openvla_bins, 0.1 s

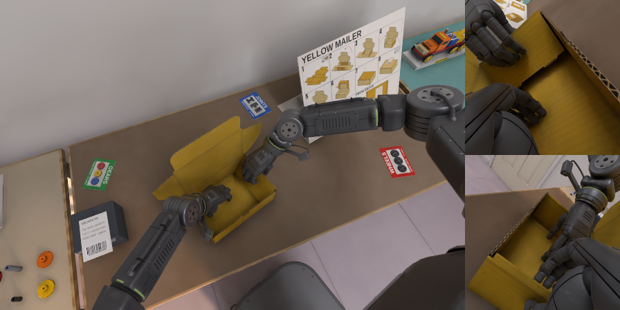R 79 69 786, 3 51 86, -84 49 -26, 21, tips 14 22 103, 18 54 103, 3 57 103, -11 61 102, -23 62 92. L -39 157 798, 4 46 89, -68 66 -32, 57, tips 11 -3 104, 17 -74 106, 3 -72 105, -11 -74 102, -23 -76 91. Base. Camera 793, -3 -46 -89

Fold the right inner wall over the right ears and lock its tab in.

129 129 131 129 130 126 23 128 128 128 128 128 128 128 128 128 128 128 128 128 128 128 128 128 128 128 128 128 178 128 128 128 128 128 128 128 128 128 128 128 128 128 128 128 128 128 128
